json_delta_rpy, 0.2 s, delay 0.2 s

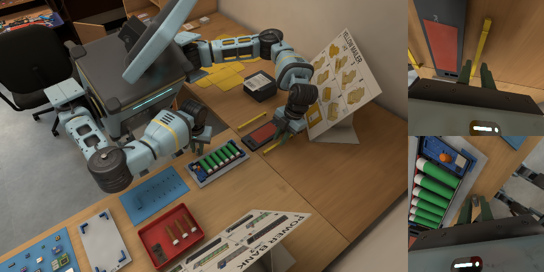R 368 46 26, 0 0 -100, -77 -64 0, 20. L 550 309 45, -3 -24 -97, 100 -9 -1, 22. Base. Camera 852 -282 802, -51 39 -77, 64 77 -4

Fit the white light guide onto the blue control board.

{"right": {"grip": 0.05}}
